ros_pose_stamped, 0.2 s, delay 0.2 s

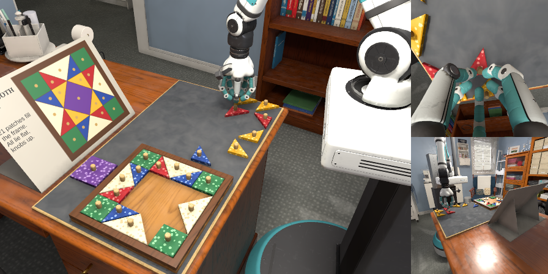R 434 -206 83, 0 0 -100, 21 -98 0, 27, tips 0 -22 146, 21 -7 146, 12 17 147, -13 17 147, -21 -7 147. Base. Camera 241 770 704, 23 -74 -63, -95 -30 1
pose: {position: {x: 0.4343, y: -0.2064, z: 0.0832}, orientation: {x: 0.994, y: 0.105, z: -0.002, w: 0.000}}
gripper: {position: 0.0270}
thumb: {thumb_x: 0.0000, thumb_y: -0.0215, thumb_z: 0.1464}
index: {index_x: 0.0208, index_y: -0.0067, index_z: 0.1464}
middle: {middle_x: 0.0124, middle_y: 0.0172, middle_z: 0.1465}
ring: {ring_x: -0.0131, ring_y: 0.0173, ring_z: 0.1470}
little: {little_x: -0.0210, little_y: -0.0068, little_z: 0.1466}
base: {forward: 0.0000, left: 0.0000, turn_left: 0.000}

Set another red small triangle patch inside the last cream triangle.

pose: {position: {x: 0.4344, y: -0.2057, z: 0.0775}, orientation: {x: 0.994, y: 0.105, z: -0.002, w: 0.001}}
gripper: {position: 0.0272}
thumb: {thumb_x: 0.0000, thumb_y: -0.0216, thumb_z: 0.1464}
index: {index_x: 0.0203, index_y: -0.0069, index_z: 0.1472}
middle: {middle_x: 0.0122, middle_y: 0.0179, middle_z: 0.1464}
ring: {ring_x: -0.0127, ring_y: 0.0170, ring_z: 0.1470}
little: {little_x: -0.0203, little_y: -0.0071, little_z: 0.1471}
base: {forward: 0.0002, left: 0.0001, turn_left: -0.001}
